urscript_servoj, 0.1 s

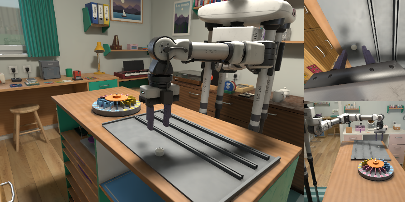R joints -40 99 90 76 81 91 74, 848 19 97, 0 -1 -100, -94 34 -1, 46. Torso joints 625. Base. Camera 1288 346 336, -74 -60 -29, -63 77 2
servoj([-0.6986, 1.7325, 1.5781, 1.3203, 1.4099, 1.5967, 1.2981])
rq_move(149)
set_torso([0.625])
set_base([0.000, 0.000, 0.0000])

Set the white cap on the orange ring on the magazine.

servoj([-0.7093, 1.6889, 1.6134, 1.2915, 1.4478, 1.5553, 1.3422])
